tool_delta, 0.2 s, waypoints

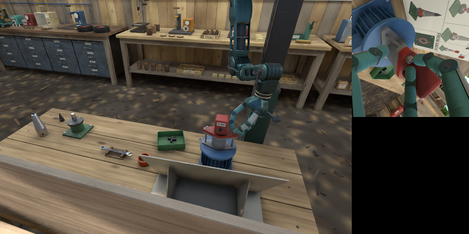R 239 481 621, -62 72 -31, -65 -69 -32, 34, tips 0 -47 153, 13 7 152, -12 7 153. Base. Camera 692, -1 56 83, 100 1 0

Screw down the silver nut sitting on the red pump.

R501495505500507493501t500500501i500501500m500500500 B500500500
